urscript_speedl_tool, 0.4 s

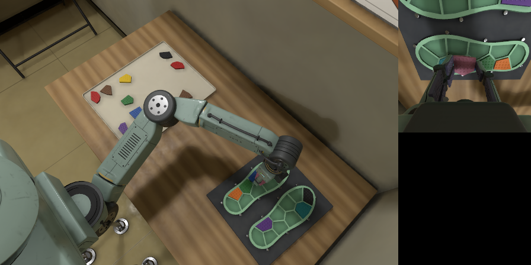R 220 896 228, -1 100 -1, -80 -1 -60, 46. Base. Camera 962, 0 91 40, 100 0 0

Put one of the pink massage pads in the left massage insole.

speedl(in_tool([0.059, -0.031, 0.027, 0.00, -0.01, 0.07]), a=5)
rq_move(178)
set_base([0.000, 0.000, 0.000])
